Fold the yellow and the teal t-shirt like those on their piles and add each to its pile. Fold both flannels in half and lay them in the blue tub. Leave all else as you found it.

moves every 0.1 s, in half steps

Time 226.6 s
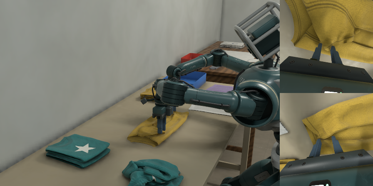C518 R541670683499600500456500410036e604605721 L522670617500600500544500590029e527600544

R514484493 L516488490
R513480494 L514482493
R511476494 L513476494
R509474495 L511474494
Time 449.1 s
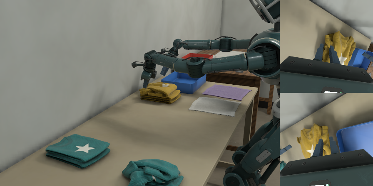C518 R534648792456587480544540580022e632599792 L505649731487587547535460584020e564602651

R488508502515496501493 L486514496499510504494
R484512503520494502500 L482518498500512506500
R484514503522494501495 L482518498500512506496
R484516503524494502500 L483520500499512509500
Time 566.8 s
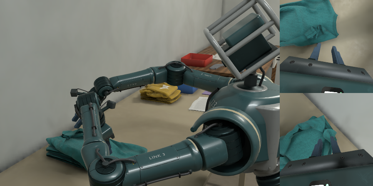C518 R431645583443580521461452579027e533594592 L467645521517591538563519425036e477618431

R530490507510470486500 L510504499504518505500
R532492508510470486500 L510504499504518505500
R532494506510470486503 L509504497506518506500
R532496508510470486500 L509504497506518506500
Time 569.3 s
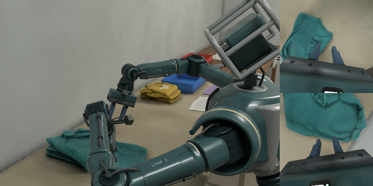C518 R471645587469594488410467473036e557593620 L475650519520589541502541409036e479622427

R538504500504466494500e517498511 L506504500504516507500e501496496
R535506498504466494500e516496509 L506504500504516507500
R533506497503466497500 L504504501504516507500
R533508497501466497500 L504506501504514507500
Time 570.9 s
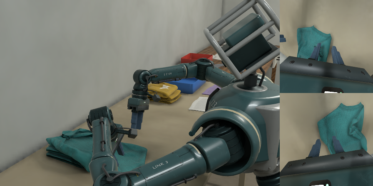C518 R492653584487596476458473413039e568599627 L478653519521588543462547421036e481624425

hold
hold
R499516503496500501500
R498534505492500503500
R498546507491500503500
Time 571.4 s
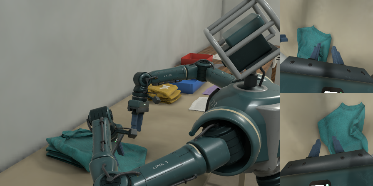C518 R492656585487595473459470414039e569601628 L478653519521588543462547421036e481624425

R496548506489500504500e508524506
R497550503489500504500
R496550499489500506500
R495546498489500506500
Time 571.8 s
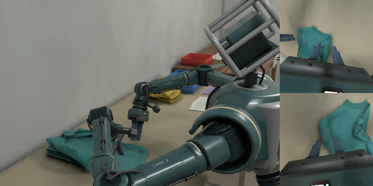C518 R491667586484592465460462417039e570607629 L478653519521588543462547421036e481623425

R494536496491500505500
R499522496
R500508500
hold
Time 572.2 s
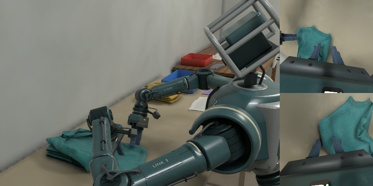C518 R491672585482591462461458418039e571611629 L478653519521588543462547421036e481623425

R500500500
R500500500500500500491
R499500498
R499500498500500500485
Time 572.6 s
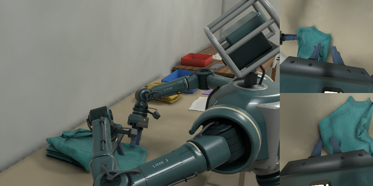C518 R491672585482591462461458418026e571611629 L478653519521588543462547421036e481623425

R499500498
R499500498500500500492
R499500496
R499500496500502500494
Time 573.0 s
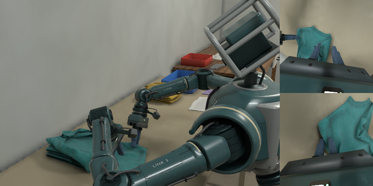C518 R490672584482591462461458418010e571611629 L478653519521588543462547421036e481623425

hold
R497502499500500500495
hold
R499500498
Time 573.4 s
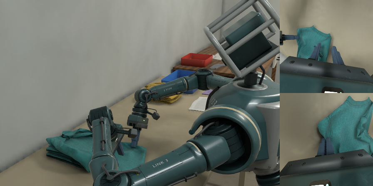C518 R490672584482591462460458418003e570611628 L478653519521588543462547421036e481623425

hold
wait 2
R499490498
R499478496
R496470495
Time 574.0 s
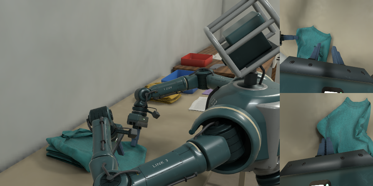C518 R490670584482591462460458418003e570610629 L478653519521588543462547421036e481623425

R496468493
R496468489504498499500
R493470486509498497500
R492472482513500494500
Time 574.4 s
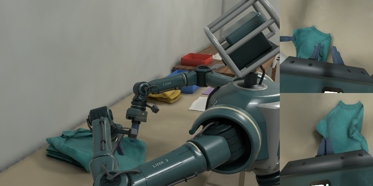C518 R489664581483592465460461417003e568606628 L478653519521588543462547421036e481623425

R490472478513500494500
R489476474514500493500
R486480473516500492500
R486486471516500492500
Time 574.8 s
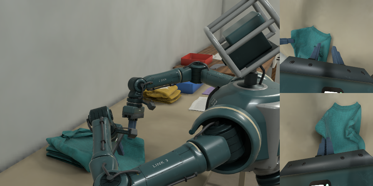C518 R486658576488596475458472413003e560601623 L478653519521588543462547421036e481623425

R485488469516500492500
R485492469516500492500
R486496471516500492500
R486502473516500492500
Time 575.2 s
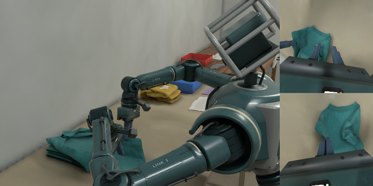C518 R483656569494599486457485411003e550597616 L478653519521588543462547421036e481623425

R487504475514500493500
R488508477513500495500
R491508480511500496500
R494506489
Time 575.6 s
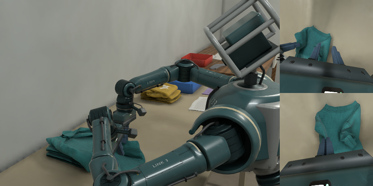C518 R481658564498600496457496410003e543596608 L478653519521588543462547421036e481623425

R499502496
hold
hold
hold
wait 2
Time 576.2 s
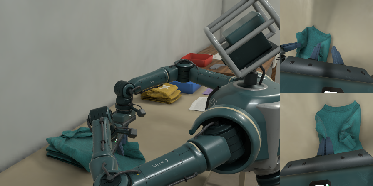C518 R481658564498600497457496410003e543596608 L478653519521588543462547421036e481623425

R496504493504500499500e492492488
R494510487507500496500
R490512482511500494500
R490516482511500494500
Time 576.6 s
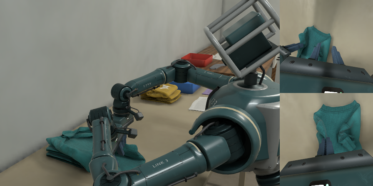C518 R479660561501600502457502410003e540595604 L478653519521588543462547421036e481623425

R492518482511500496500
R492518482511500496500
R492518482511500494500
R492520484511500494500
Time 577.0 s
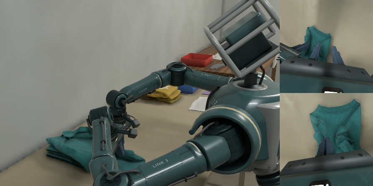C518 R477664557505599510457511411003e534596596 L478653519521588543462547421036e481623425

R493520486509500497500
R494516489508500497500
R496510495
hold
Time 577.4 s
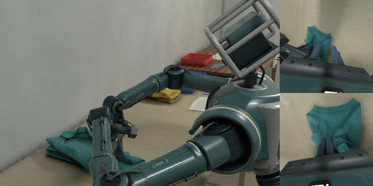C518 R476667555507599514457516411003e531598591 L478653519521588543462547421036e481623425

R500500500
hold
hold
R500498500500500500515
hold
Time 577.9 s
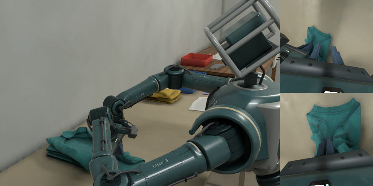C518 R476667555507599514457515411009e531598591 L478653519521588543462547421036e481623425

R500500500
hold
hold
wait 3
R500498500500500500504
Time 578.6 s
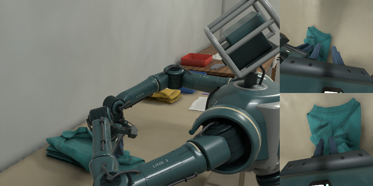C518 R476667555507599514457516411018e531598591 L478653519521588543462547421036e481623425

R501482496498500501500
R499466492494500502504
R503456497489500506500
R508456504484500508503
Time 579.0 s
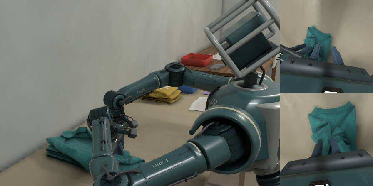C518 R476661554505599510457511410026e533595593 L478653519521588543462547421036e481623425

R520462510478500510500
R535472515474500511504
R547478520471500514500
R552482522469500515500
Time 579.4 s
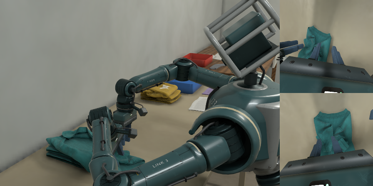C518 R483654557496600492457491410033e544594608 L478653519521588543462547421036e481623425

R550490521470500512500
R544498519470500512504
R539502514472500512500
R537506515474500511500
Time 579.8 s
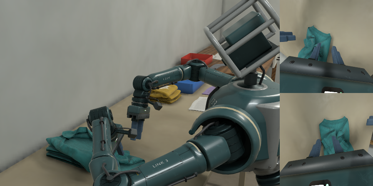C518 R493653561486594471459467415037e560599623 L478653519521588543462547421036e481623425

R532510512476500510500
R525512511480500509500e551520525
R515508506489500504500
R505504502496500501500
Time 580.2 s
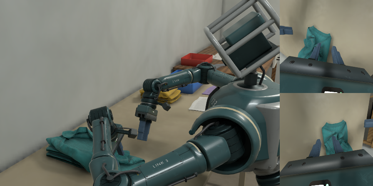C518 R498655564480589458461453420037e571604629 L478653519521588543462547421036e481624425

hold
hold
R500510494 L499512504
R500522487498500501500 L497526510502500499500
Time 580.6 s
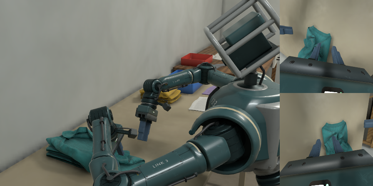C518 R498656563480588458462453421037e571604629 L478654520521588543462547421036e481624425

R499530485496500501500 L498534513
R499532485496500501500 L498536513502500499500
R499536484496500501500 L498540513504500499500
R497538484 L498540513
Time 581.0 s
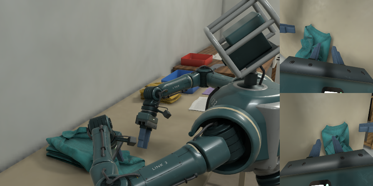C518 R498663560479587455462451422037e570608628 L477662522522587544462549422036e481628426

R497536486 L500540513
R498534488 L502538512
R499532490 L501536510
R497528492 L501530508
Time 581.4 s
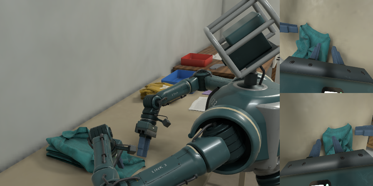C518 R498670557479587455462450422037e568612627 L477670525522587544462550422036e482632428

R499516496 L501518504
L500506500
R500502500
hold
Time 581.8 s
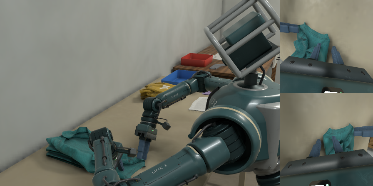C518 R497672557479587455462450422037e567613627 L477672526521587545462550422036e482632428

R500502500498500501493 L500502500500500500493
hold
R500504500500500500485 L500502500500500500492
R497502499 L501502502
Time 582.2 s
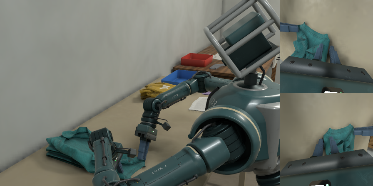C518 R497673557479587455462450422022e567613627 L477673526521587545462549422022e482633428

R499502498500500500493 L501504502502500499493
R499502498
R500504500498500501494 L500502500500500500494
L501502502
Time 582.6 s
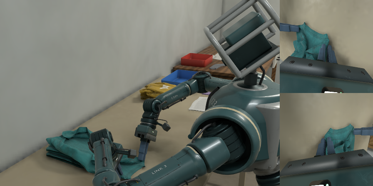C518 R497674556478586454463449422008e567614627 L477673526522587545462550422008e482633428

R500502500500500500495 L501504502499500498495
R499502498
R499504498 L500504500
hold
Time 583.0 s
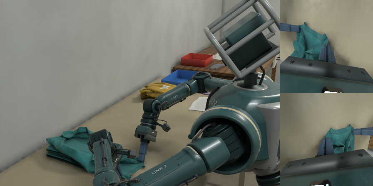C518 R497674556478586455463450422003e567614627 L477674526522586545462550422003e482633429

hold
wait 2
R500492500497506497500 L500492500501494496500
R500482500492512496500 L500482500501488491500
R501476502490514495500 L498476501501484491500
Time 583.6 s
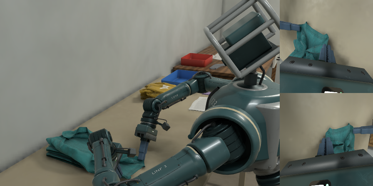C518 R497672556478586453458448425003e568614627 L477672526523585546467552421003e483633428

R499474503491516492500 L498474501501484489500
R499474503491516492500 L498474501502482487500
R498474501489518493500 L498474501502482487500
R498474501487520492500 L498474501502482487500
